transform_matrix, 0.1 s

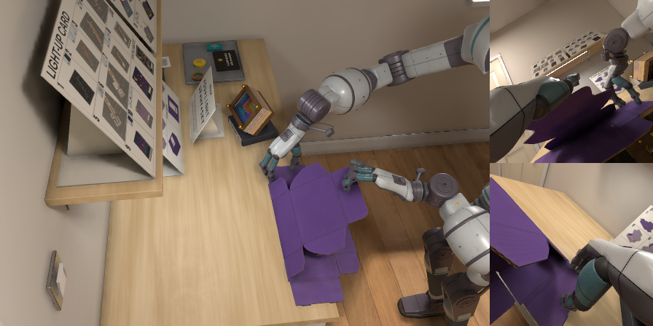R 669 -234 823, 0 1 -100, 93 36 1, 61, tips 21 17 153, 30 99 155, 6 98 155. L 496 -24 913, 77 -11 -63, -62 9 -78, 0, tips 83 -117 98, 33 -101 130, 7 -105 137. Base. Camera 945 945 2063, -9 -70 -71, -99 12 1
right matrix: -0.361 0.933 0.004 0.669 0.933 0.361 0.006 -0.234 0.004 0.006 -1.000 0.823; gripper: 0.061; thumb: 0.021 0.017 0.153; index: 0.030 0.099 0.155; middle: 0.006 0.098 0.155
left matrix: -0.143 -0.623 0.769 0.496 -0.990 0.089 -0.112 -0.024 0.001 -0.777 -0.629 0.913; gripper: 0.000; thumb: 0.083 -0.117 0.098; index: 0.033 -0.101 0.130; middle: 0.007 -0.105 0.137
base: 0.000 0.000 0.000

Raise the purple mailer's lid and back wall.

right matrix: -0.353 0.936 -0.004 0.667 0.936 0.353 0.001 -0.234 0.003 -0.003 -1.000 0.810; gripper: 0.058; thumb: 0.025 0.020 0.154; index: 0.030 0.098 0.155; middle: 0.005 0.099 0.155
left matrix: -0.144 -0.616 0.775 0.483 -0.990 0.089 -0.112 -0.026 0.000 -0.783 -0.622 0.891
